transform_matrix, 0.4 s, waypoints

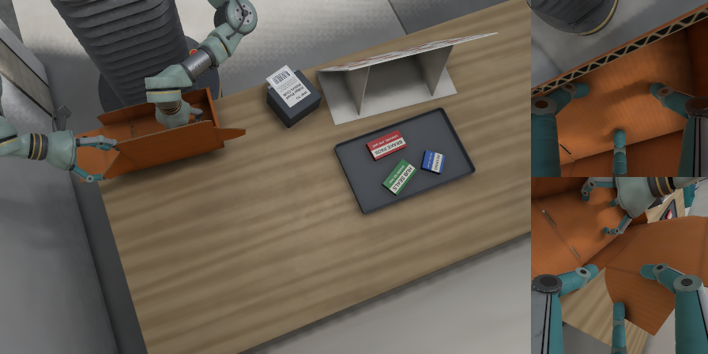R 570 -145 960, 19 74 -64, 84 22 50, 66, tips 0 -40 146, 34 20 146, -37 20 147. L 496 38 817, 0 -1 -100, -1 100 -1, 89, tips 0 53 146, 46 -26 146, -44 -25 146. Base. Camera 1011 73 1956, -24 12 -96, 37 93 2
right matrix: -0.514 0.836 0.189 0.570 0.631 0.220 0.744 -0.145 0.581 0.502 -0.641 0.960; gripper: 0.066; thumb: 0.000 -0.040 0.146; index: 0.034 0.020 0.146; middle: -0.037 0.020 0.147
left matrix: -1.000 -0.006 0.001 0.496 -0.006 1.000 -0.008 0.038 -0.001 -0.008 -1.000 0.817; gripper: 0.089; thumb: 0.000 0.053 0.146; index: 0.046 -0.026 0.146; middle: -0.044 -0.025 0.146
base: 0.000 0.000 0.000

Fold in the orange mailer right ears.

right matrix: -0.514 0.836 0.193 0.574 0.633 0.217 0.743 -0.144 0.579 0.504 -0.641 0.959; index: 0.035 0.020 0.147; middle: -0.035 0.023 0.147
left matrix: -1.000 -0.004 -0.006 0.494 -0.004 1.000 0.004 0.038 0.006 0.004 -1.000 0.804; gripper: 0.091; thumb: 0.000 0.050 0.146; index: 0.046 -0.028 0.148; middle: -0.049 -0.031 0.148
